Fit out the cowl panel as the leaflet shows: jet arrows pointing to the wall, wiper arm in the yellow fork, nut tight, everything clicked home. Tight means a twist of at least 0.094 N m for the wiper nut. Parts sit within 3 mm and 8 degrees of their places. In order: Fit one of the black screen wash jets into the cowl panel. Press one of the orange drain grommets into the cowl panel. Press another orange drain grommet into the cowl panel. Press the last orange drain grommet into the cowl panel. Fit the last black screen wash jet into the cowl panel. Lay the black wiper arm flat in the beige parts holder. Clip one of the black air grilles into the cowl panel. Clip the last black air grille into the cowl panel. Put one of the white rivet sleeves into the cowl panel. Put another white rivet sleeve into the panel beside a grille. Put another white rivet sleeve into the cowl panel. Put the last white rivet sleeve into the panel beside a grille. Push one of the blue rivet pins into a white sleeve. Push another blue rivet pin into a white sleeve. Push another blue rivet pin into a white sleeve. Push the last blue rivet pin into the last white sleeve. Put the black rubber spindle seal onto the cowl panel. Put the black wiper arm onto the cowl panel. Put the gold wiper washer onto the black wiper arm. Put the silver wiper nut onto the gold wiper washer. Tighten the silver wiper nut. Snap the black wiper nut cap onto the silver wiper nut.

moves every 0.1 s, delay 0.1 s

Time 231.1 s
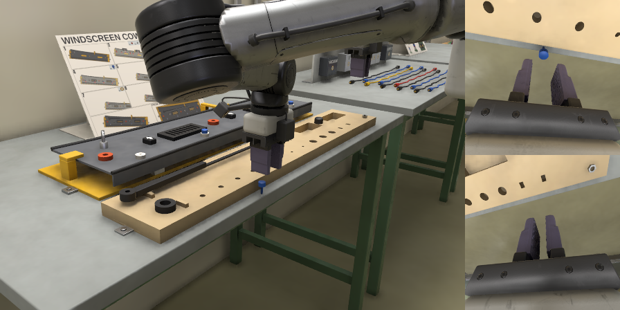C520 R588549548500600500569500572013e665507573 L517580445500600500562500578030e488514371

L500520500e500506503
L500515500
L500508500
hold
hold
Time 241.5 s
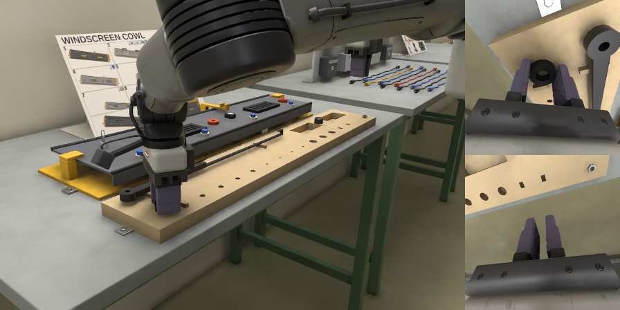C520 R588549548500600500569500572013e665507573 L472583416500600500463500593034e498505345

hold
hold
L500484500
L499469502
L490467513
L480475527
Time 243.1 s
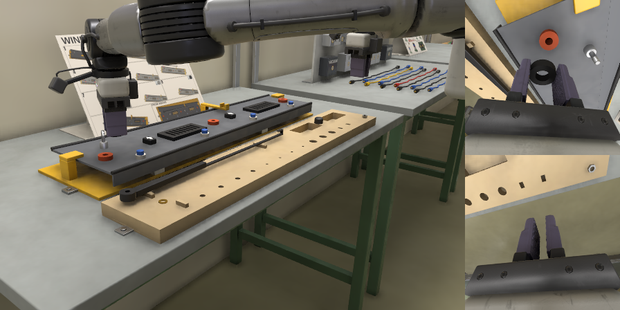C520 R588549548500600500569500572013e665508573 L438564465501600500463500593034e483507398

L474495536
L481496527
L490499514
hold
hold
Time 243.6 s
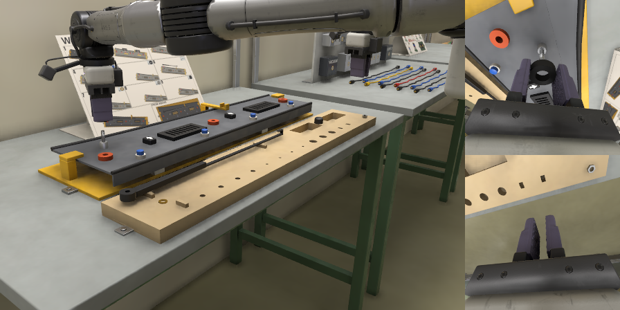C520 R588549548500600500569500572013e665508573 L430562477500600500463500593034e486507418

hold
hold
hold
L500512500
L500524500500500499500e503509508
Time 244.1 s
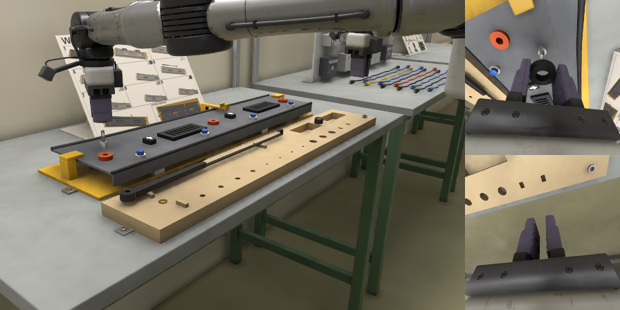C520 R588549548500600500569500572013e665508573 L430562477500600500463500593034e486507418

L501529500e504511509
L500524500
L499518500
L499513500
L500510500
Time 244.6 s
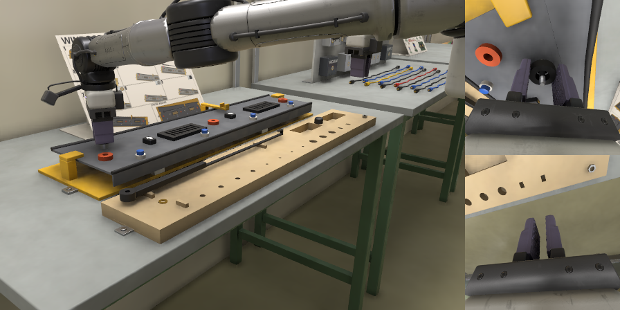C520 R588549548500600500569500572013e665507573 L430575477501600500463500593034e488513422

L500510500
L500506500
hold
hold
L500501500500500500514
L500501500500500500510
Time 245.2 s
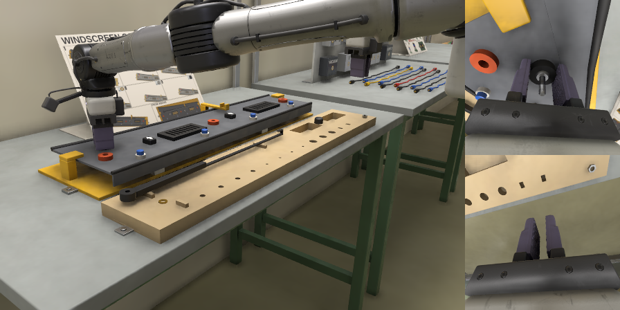C520 R588549548500600500569500572013e665507573 L430577477501600500463500593034e489514423

hold
hold
hold
hold
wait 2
L500491500
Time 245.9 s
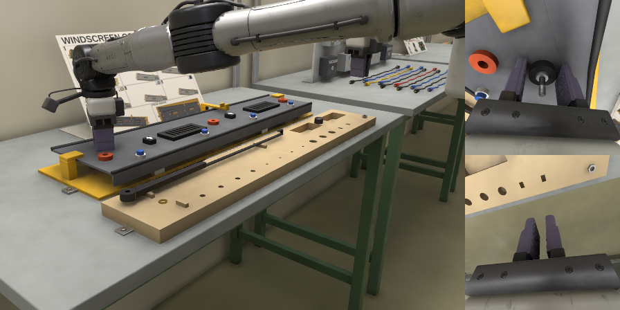C520 R588549548500600500569500572013e666507573 L430578477501600500463500593044e489515423

L500482500
L500475500
L501475500500501499485
L504479498500508499500
L509486496500516500500
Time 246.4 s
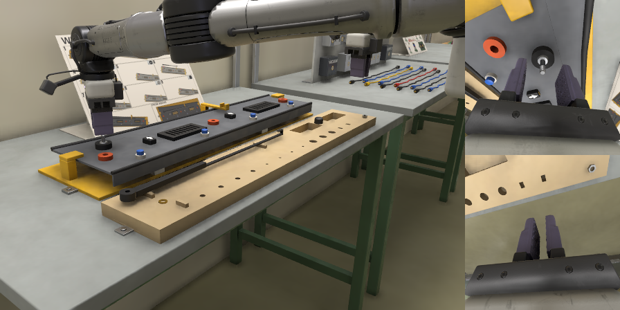C520 R588549548500600500569500572013e666507573 L431567477501600500467500595038e487509419

L514492492500523500500
L518496490500527500500e494494471
L520499490500528500500e495495472
L522499490500529500500e496497473
L522501490500529499500e498500475
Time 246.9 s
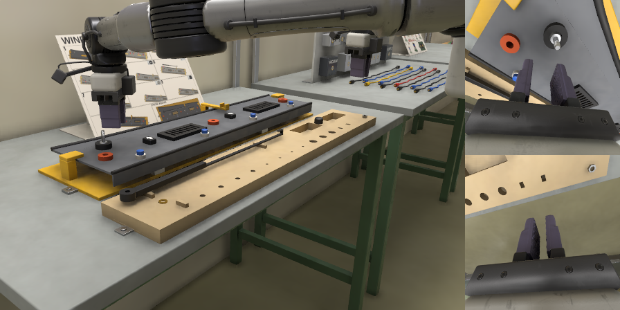C520 R588549548500600500569500572013e666507573 L440564472500600500514500599029e484507404

L522502489500529499500e499499475
L522502489500529499500e499498478
L522501489500529500500
L521502490500529500500
L521503489500529500500
